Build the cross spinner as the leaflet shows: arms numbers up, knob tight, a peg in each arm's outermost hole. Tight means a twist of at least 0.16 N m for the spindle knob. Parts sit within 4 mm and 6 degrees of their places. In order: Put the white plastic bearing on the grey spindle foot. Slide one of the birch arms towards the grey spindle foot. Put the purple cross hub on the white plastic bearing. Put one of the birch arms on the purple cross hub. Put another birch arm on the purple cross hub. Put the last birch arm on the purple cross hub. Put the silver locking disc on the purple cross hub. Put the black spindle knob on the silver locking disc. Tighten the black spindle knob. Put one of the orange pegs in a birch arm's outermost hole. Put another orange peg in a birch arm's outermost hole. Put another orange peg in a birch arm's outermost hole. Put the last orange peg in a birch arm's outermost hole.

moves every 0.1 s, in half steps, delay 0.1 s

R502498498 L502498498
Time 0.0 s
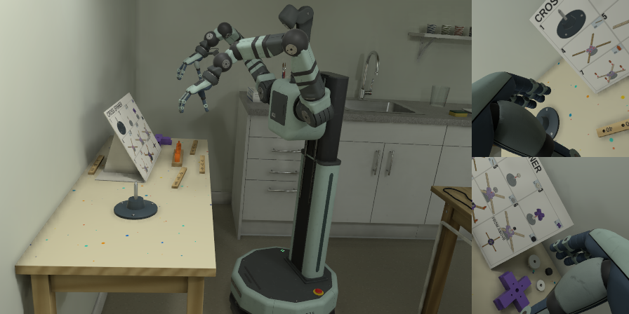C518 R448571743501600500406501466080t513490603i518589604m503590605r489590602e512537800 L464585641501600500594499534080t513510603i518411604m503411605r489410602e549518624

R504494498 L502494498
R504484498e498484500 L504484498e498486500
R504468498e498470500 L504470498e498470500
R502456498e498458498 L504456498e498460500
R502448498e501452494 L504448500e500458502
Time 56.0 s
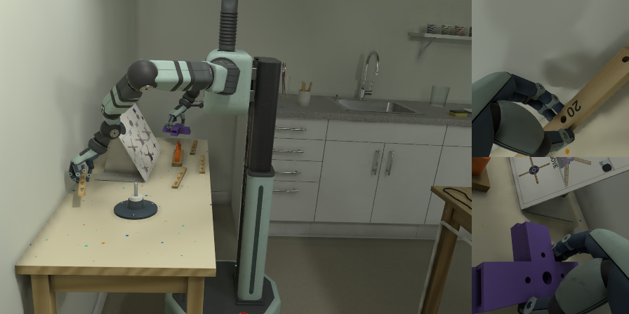C518 R432636768500600500423500436052t513508605i519572605m506574605r491534549e512573779 L375641592500600500594500535016t513477604i521448606m506447605r492464547e433546562

R448422496
R448426494
R458438495t503532493r500501499
R472454497
R486474498
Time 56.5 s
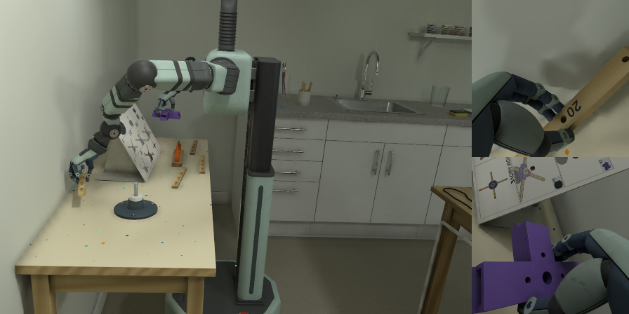C518 R418618767500600500423500436052t513508605i519572605m506574605r491535547e500568785 L375641592500600500594500535016t513477604i521448606m506447605r492464547e433546562

R496490498t502530493i500485499m498484497r500501500
hold
hold
Rt502531493
Rt502532492i501484498m498483497
B499502500
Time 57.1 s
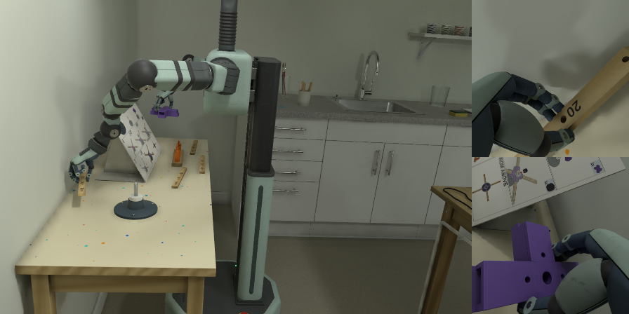C518 R417616767500600500423500436052t513508605i519572605m506574605r491536547e498566786 L375641592500600500594500535016t513477604i521448606m506447605r492464547e433546562

Rt502531493m498484497 B496507500
Ri500485499 B492514501
B488522501
Rt502529494i501486499m498485497 B483530501
B479537501
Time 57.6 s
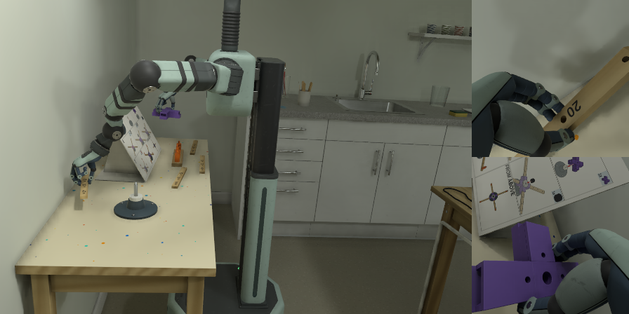C518 R420617762500600499423500436052t513508605i519572605m506574605r491536547e502567781 L379641587500600500594500535016t513477604i521448606m506447605r492464547e437546556

B476542501
B474547501
Rt502532493i501484499m499483497 B471552502
B469556502
B467558502
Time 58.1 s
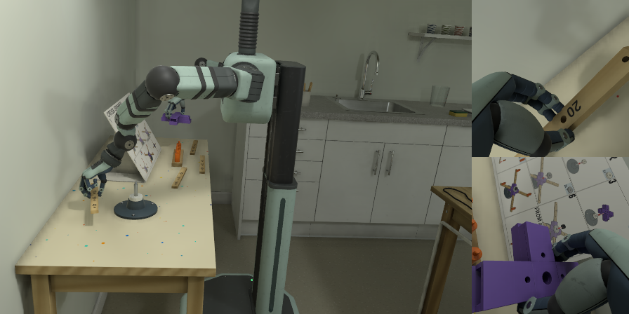C518 R437617736500600500424500435052t513508605i519572605m506574605r491536547e516567758 L397641560500600500593500536016t513477604i521448606m506447605r492464547e453546533

B466559502
B466560502
B466561502
B467559502
B468556502
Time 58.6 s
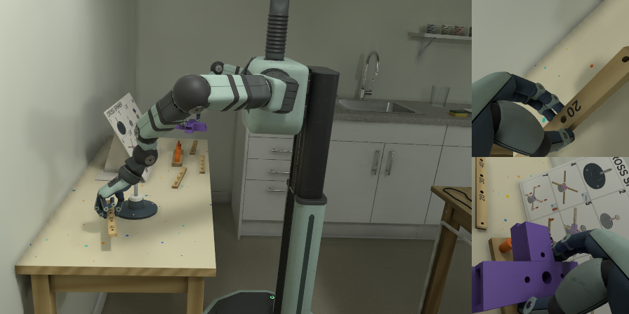C518 R456616707500600500424500435052t513508605i520572606m506574605r491536547e536566727 L416640531500600500593500536016t513477604i521448606m506447605r492464547e474546502

B469554502
Rt502531493i500485498m498484497 B472550502
B475545501
B478539501
B482532501
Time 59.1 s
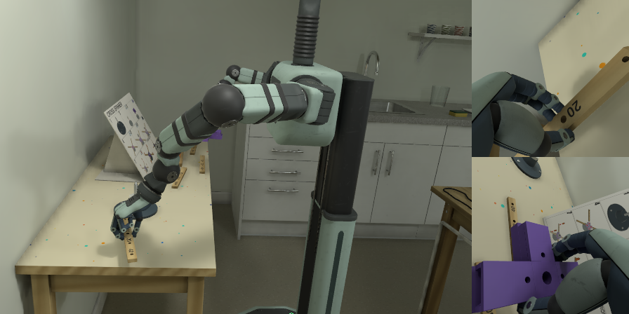C518 R475616677500600500425500434052t513508605i519572605m506574605r491536547e554566700 L437641501500600500593500537016t513477604i521448606m506447605r492464547e494546475

Rt502530494i501486499 B486525501
Rt502529494m498485497 B490518500
B494511500
hold
Rt502530493m497484497
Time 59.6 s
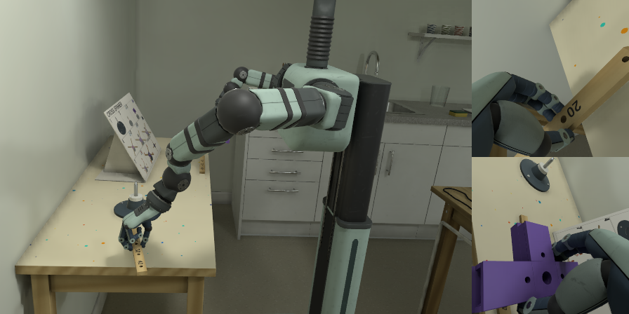C518 R482616666500600500425500434052t513508605i520572605m506574605r491536547e562566688 L444641490500600500593500537016t513477604i521448606m506447605r492464547e502546463

hold
hold
Rt502531493i500485499
hold
hold
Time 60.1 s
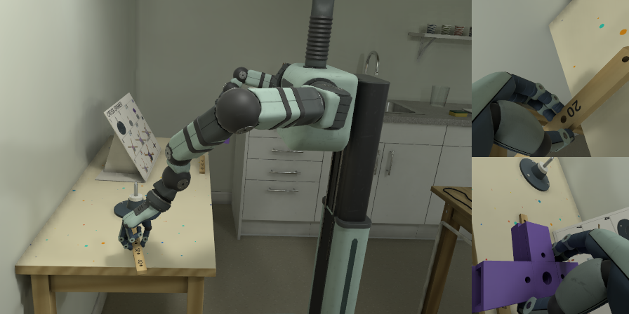C518 R481616667500600500425500434052t513508604i519572605m505574605r491536547e562566688 L444641491500600500593500537016t513477604i521448606m506447605r492464547e502546463

hold
hold
R485496472500506500500t502532493i501484499
R464494442500510500500
R451494420500514500500m499483497
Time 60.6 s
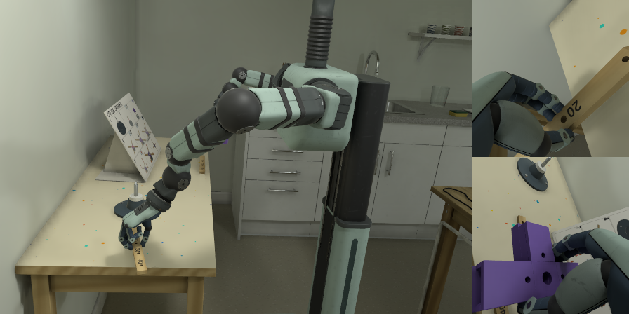C518 R479616663500600500423500436052t513508605i519572605m505574605r491536547e561566688 L444640491500600500593500537016t513477604i521448606m506447605r492464547e502546463

R442494409500518500500t501532493
R440494405500518502500
R440494405500518502500
R442494409500518500500
R440494407500518500500
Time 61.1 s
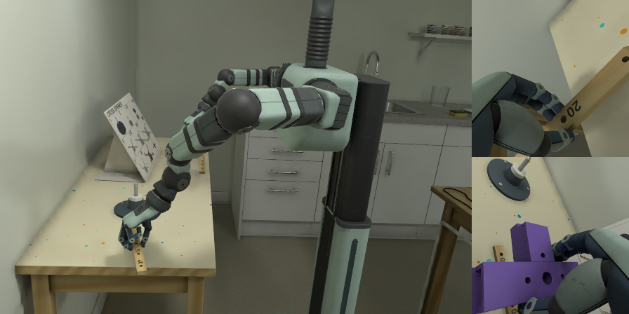C518 R462616639500600500414500449052t512508604i519572606m506574605r491536547e541556691 L444641491500600500593500537016t513477604i521448606m506447605r492464547e502546463

R440494407500518500500
R440494407500520502500
R440494407500520502500
R440494405500518500500
R440494405500518500500e395470399
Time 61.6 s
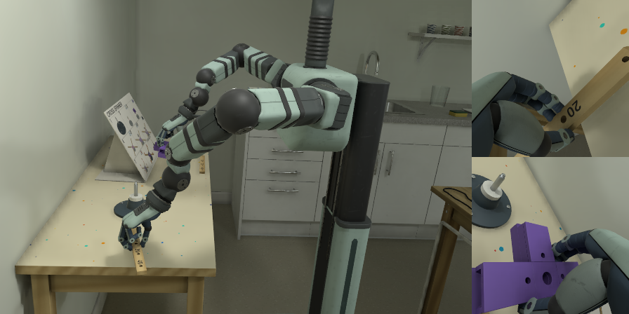C518 R445615614500600500406501465052t512508604i519572606m506574605r491536547e506536678 L444641491500600500593500537016t513477604i521448606m506447605r492464547e502546463

R440494407500518502500
R440494409500518502500 Lt504479493i498511496m499511495
R440492409500518502500t503531493i501485498
R442494409500518500500
R444496411500518500500
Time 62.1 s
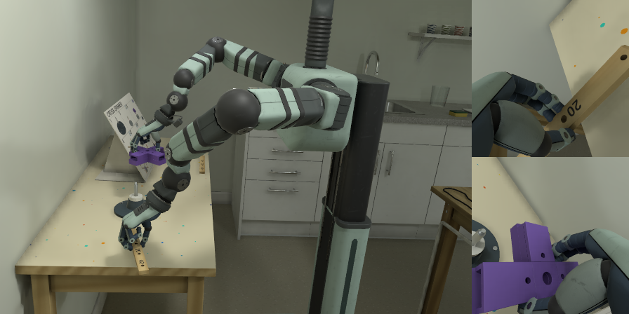C518 R428615588500600500402500482052t513508604i519572605m506574605r491536547e483530648 L444641491500600500593500537016t514477604i521448606m506448605r492464547e502546462

R458510431500514502500
R473522455500510502500e479534439 Lt501478493m499510496
R486516480e489526471
Rt502530493i501486499m497484497
hold
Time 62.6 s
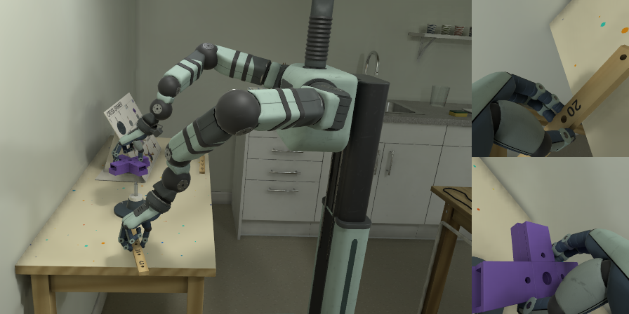C518 R419618574500600500400500491052t513508604i519572605m506573605r491536547e475534627 L444641490500600500593500537016t513477604i521448606m505448605r492464547e502546462

Lt502479493i498510496m499509495
hold
Lt502480494m499509496
R502498504 Lt502478492
Lt502476491i498512496m500510496
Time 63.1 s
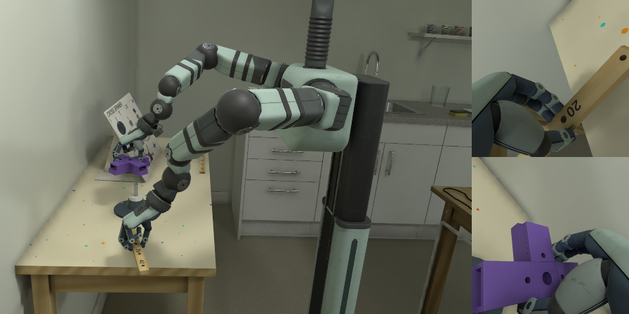C518 R419618574500600500400500491052t513508604i519572605m505574605r491536547e475534627 L444641490500600500593500537016t513477605i521448605m505448605r492464547e502546462

hold
Lt502475491m500511495
Lt502476491
hold
R508502497498500500500 Lt502478492i497511496m499510495
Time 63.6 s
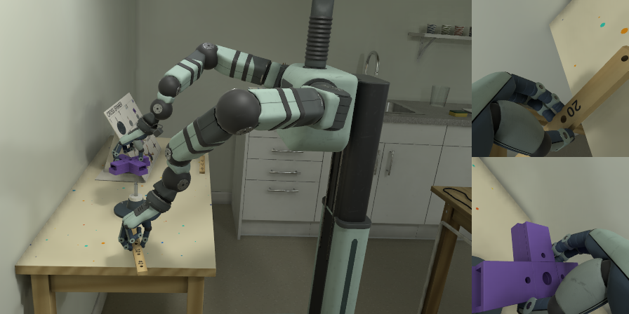C518 R419618575500600500400500491052t513508604i519572605m505574605r491536547e475534628 L444641491500600500593500537016t513477604i521448605m505447605r492464547e502546462

R517510490
R524518483498500500500 Lt502479493m499510496
R527522479498500500500
R522524482
R513522489
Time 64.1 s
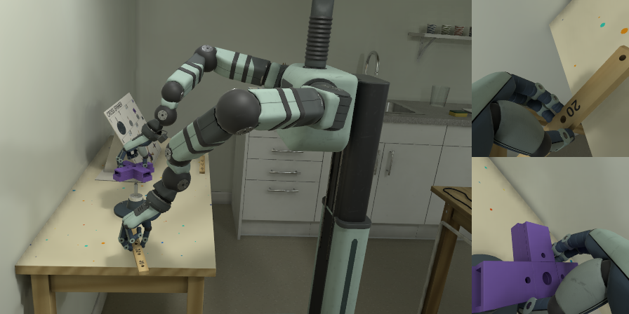C518 R424623570500600499400500491052t513508604i519572605m505574605r491536547e475536626 L444641490500600500593500537016t513477604i520448605m504447605r492464547e502546462

R506520497
R504516500
R504510502
hold
hold
